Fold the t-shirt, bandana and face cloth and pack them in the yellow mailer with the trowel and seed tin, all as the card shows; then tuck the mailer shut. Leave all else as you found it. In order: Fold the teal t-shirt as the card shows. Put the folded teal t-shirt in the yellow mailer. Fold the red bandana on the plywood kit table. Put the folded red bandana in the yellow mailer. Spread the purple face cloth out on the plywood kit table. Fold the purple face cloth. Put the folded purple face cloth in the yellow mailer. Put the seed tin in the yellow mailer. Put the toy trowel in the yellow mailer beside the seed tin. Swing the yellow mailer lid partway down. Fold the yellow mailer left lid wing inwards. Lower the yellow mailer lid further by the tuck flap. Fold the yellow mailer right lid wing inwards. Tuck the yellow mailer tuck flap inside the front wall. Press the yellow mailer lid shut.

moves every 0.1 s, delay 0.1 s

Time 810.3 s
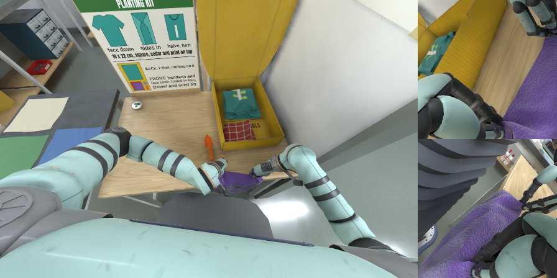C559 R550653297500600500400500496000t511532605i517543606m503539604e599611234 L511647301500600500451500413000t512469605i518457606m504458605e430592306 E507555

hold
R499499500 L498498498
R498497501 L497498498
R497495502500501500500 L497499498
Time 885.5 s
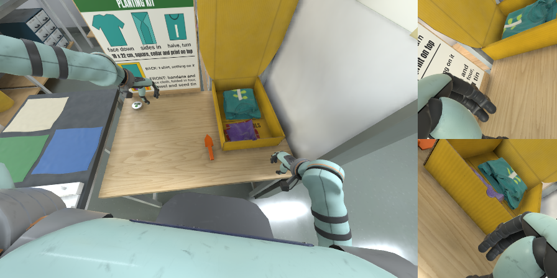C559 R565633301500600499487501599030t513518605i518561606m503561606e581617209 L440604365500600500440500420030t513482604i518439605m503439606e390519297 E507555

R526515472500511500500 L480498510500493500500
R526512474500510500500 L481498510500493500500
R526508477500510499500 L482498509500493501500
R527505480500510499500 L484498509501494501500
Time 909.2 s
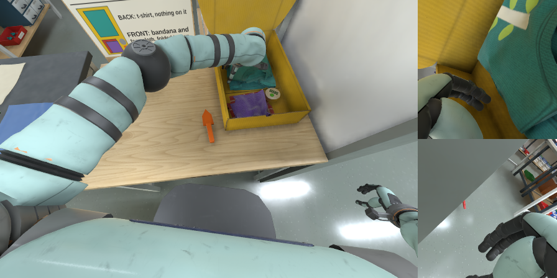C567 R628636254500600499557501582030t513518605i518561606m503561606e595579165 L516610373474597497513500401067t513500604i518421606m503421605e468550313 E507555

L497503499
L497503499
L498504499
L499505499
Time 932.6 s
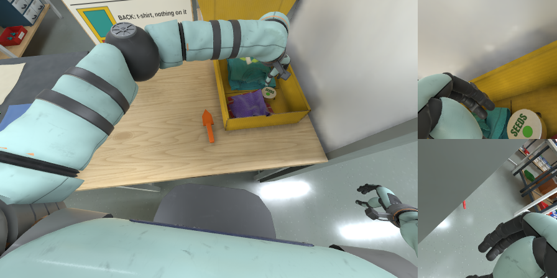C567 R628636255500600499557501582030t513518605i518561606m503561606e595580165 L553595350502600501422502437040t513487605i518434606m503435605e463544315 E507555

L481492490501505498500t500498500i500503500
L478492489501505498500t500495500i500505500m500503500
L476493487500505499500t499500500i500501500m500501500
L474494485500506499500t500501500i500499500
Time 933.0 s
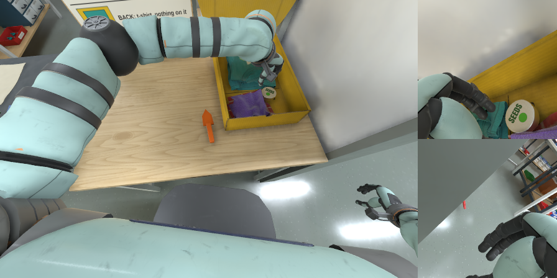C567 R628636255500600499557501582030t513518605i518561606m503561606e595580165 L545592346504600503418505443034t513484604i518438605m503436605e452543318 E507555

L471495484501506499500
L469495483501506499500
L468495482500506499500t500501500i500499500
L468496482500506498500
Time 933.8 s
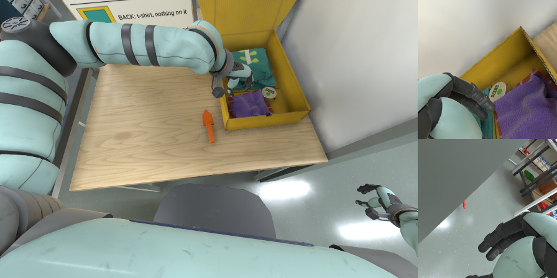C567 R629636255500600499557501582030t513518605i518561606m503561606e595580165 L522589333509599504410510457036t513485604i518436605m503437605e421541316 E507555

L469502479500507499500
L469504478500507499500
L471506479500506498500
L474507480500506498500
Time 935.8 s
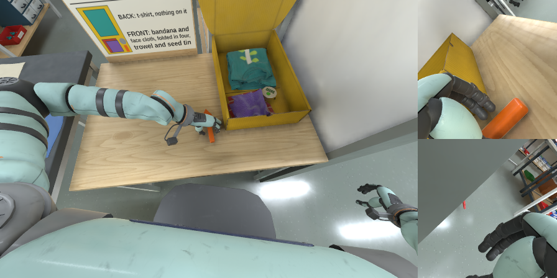C567 R629635254500600499557501582030t513518605i518561606m503561606e596579165 L498616310516599502403516484036t513485604i518436605m503437605e398559302 E507555

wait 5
L500499499
hold
hold
Lt500497500i500503500m500502500
Lt500492500i500509500m500508500
Lt500488500i500512500m500512500
Lt500489500i500512500m500512500
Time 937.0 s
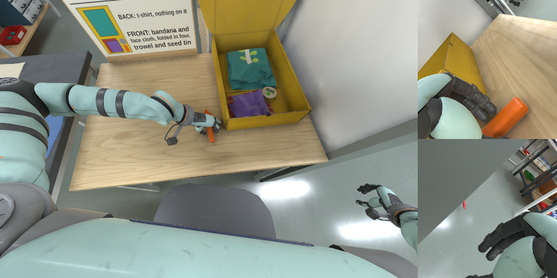C567 R629635254500600499557501582030t513518605i518561606m503561606e596579165 L498617310516599502403516484026t513480604i518442606m503442605e398559302 E507555

Lt500496500i500506500m500505500
Lt500500499i500502500m500501500
Lt500495498i499504498m500501499
Lt501489497i499506497m500503498
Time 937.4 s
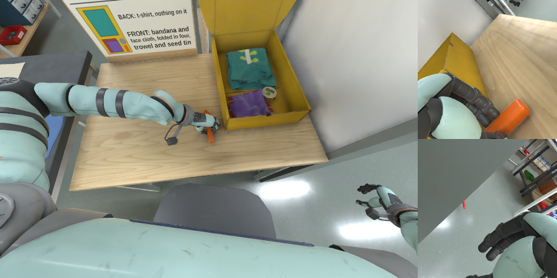C567 R629635255500600499557501582030t513518605i518561606m503561606e596579165 L498616310516599502403516484016t513477605i518448606m503448606e398559302 E507555

Lt501487496i499507497
Li500507498
L500500499t501488497m500504499
Lt501489497i500508498
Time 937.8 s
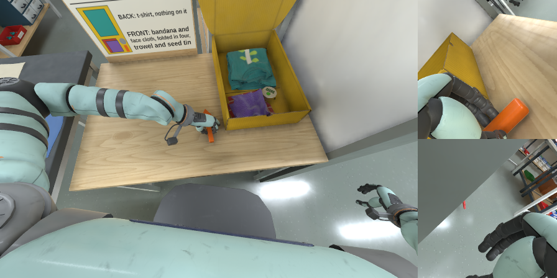C567 R629635254500600499557501582030t513518605i518561606m503561606e596579165 L498617310516599502403516484014t513474604i517448605m503448605e398559302 E507555

L499500499
hold
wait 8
L498496500
L498491499
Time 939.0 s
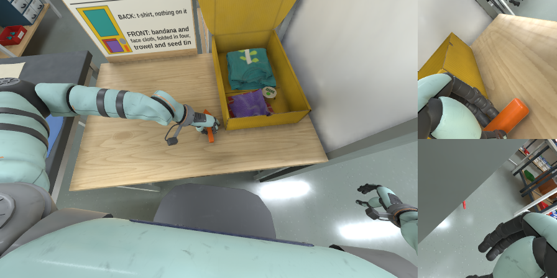C567 R629635255500600499557501582030t513518605i518561606m503561606e596579165 L498617310516599502403516484014t513475604i518449606m503448605e398560302 E507555

L498487499
L498485499
L499484499
L499482499
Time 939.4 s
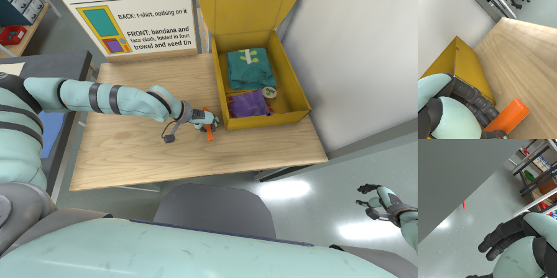C567 R629635254500600499557501582030t513518605i518561606m503561606e596579165 L497612310516599502403516484014t513475604i518449606m503448605e397556302 E507555

L499480500500501500500
L500478502
L500476503500501500500
L500475504500502500500
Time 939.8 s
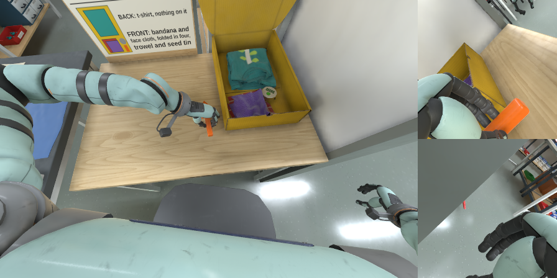C567 R629635254500600499557501582030t513518605i518561606m503561606e596579165 L497603311515599502402516484014t513475604i518449606m503448605e396549303 E507555

L500477505
L501481506500501500500
L503486506500502500500
L506490506500503499500
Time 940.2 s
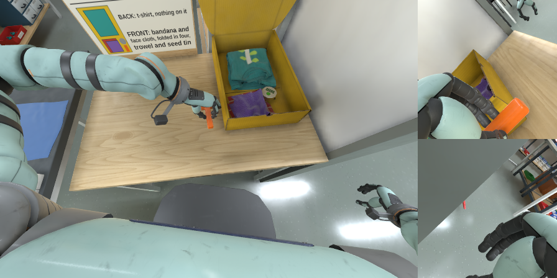C567 R629635254500600499557501582030t513518605i518561606m503561606e596579165 L498594314515599502402516486013t513475604i518449606m503448605e396542303 E507555

L511491507500503499500
L516492508500503500500
L522493509501503500500e522497513
L527494510501503499500
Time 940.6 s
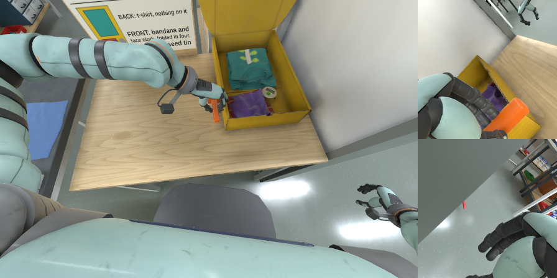C567 R629635255500600499557501582030t513518605i518561606m503561606e596579165 L504591318516599501402516492013t513475604i518449606m503448605e401540307 E507555

L530494510500503499500
L532495510500503499500
L533495510501504499500
L532496509501503499500
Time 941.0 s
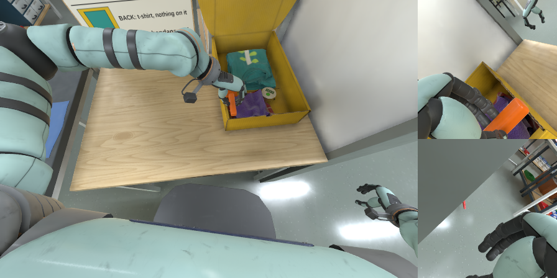C567 R629636255500600499557501582030t513518605i518561606m503561606e595580166 L516589322517599500401517496013t513475604i518449606m503448605e414541313 E507555

L530496507500503499500
L529498506500503499500
L528499506501503499500
L528499506501503499500
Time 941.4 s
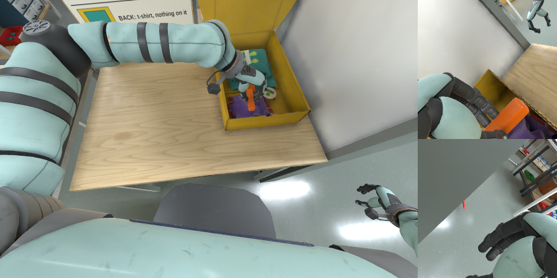C567 R629636255500600499557501582030t513518605i518561606m503561606e595580166 L532589326517598499402517502013t513475604i518449606m503448605e428543317 E507555

L529500505501503499500
L529501505501503499500
L527502504501503499500
L526503504500502499500t500490497m501504498
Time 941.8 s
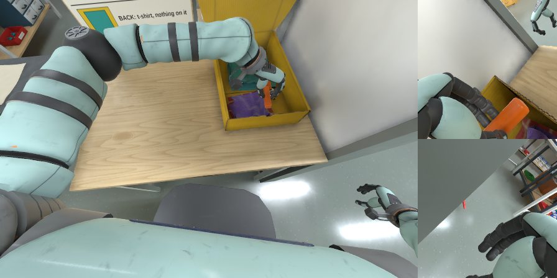C567 R628636255500600499557501582030t513518605i518561606m503561606e595580165 L546590329518598498402518507013t513475604i518449606m503448605e442547318 E507555

L524503504500502499500
L521503503501503499500
L518504502
L516505501501502499500
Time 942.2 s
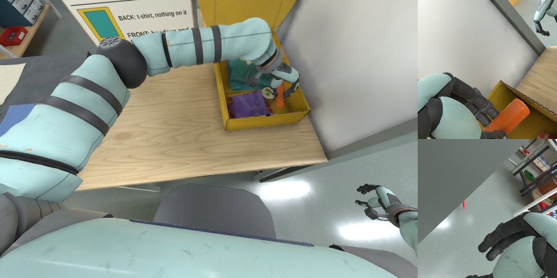C567 R628636255500600499557501582030t513518605i518561606m503561606e595580165 L556592331518598497402519511014t512475604i518449605m504448605e455550316 E507555

L514507501
L512511501500501499500
L510515500
L509517499
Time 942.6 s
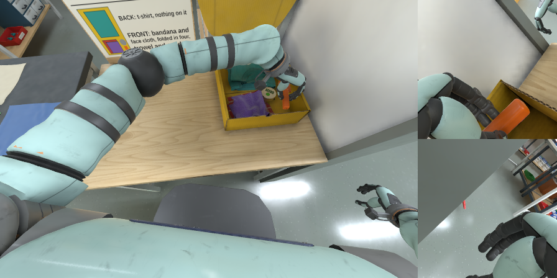C567 R628636255500600499557501582030t513518605i518561606m503561606e595580165 L562596331519598497403519514014t512475604i518449605m504448605e463554314 E507555

L506516499501500500500
L504514499e509506496
L502513499
L500512499
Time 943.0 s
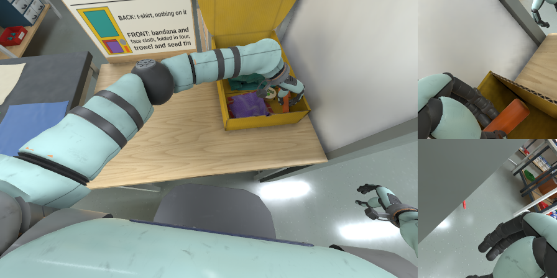C567 R628636255500600499557501582030t513518605i518561606m503561606e595580165 L566604331519598497403519514014t512475604i518449605m504448605e467558311 E507555

L500510499
L500508498
hold
hold
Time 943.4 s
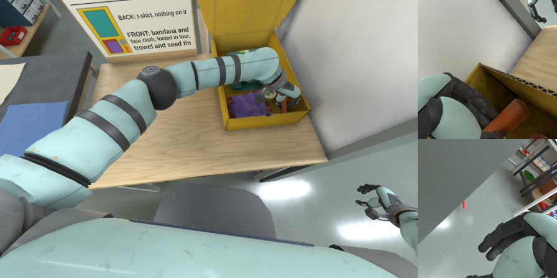C567 R628636255500600499557501582030t513518605i518561606m503561606e595580165 L566609331519598497403519514014t512475604i518449605m504448605e469561310 E507555

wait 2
L498499499500501500500
L498498499
Lt502489497
hold
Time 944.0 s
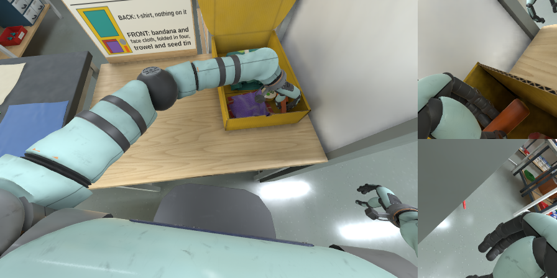C567 R628636255500600499557501582030t513518605i518561606m503561606e595580165 L566609331519598497403519515014t512475604i518449605m504448605e469562310 E507555

hold
L499499499
L499500499
L499502499
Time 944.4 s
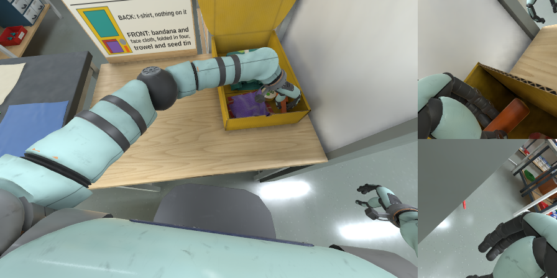C567 R628636255500600499557501582030t513518605i518561606m503561606e595580165 L566609331519598497403519515014t513475604i518449605m504448605e469562310 E507555

L499503499
L500503499
L500503499
L500504498
